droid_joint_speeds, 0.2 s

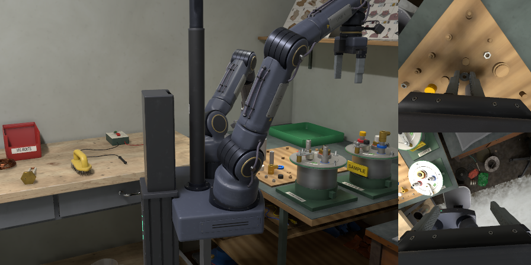R joints -18 17 16 59 -23 114 25, 413 -161 495, 0 0 -100, 0 -100 0, 110. L joints 24 36 -36 94 12 39 87, 342 543 37, 0 0 -100, 54 84 0, 21. Torso joints 566. Base. Camera -293 -1360 655, 19 95 -25, 98 -20 -1

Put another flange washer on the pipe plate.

[0.00, 0.00, 0.00, 0.00, 0.00, 0.00, 0.00, 0.00, -0.51, -0.52, -0.25, 0.13, -0.36, 0.41, 0.25, 1.00, 0.000, 0.000, 0.000, 0.00]
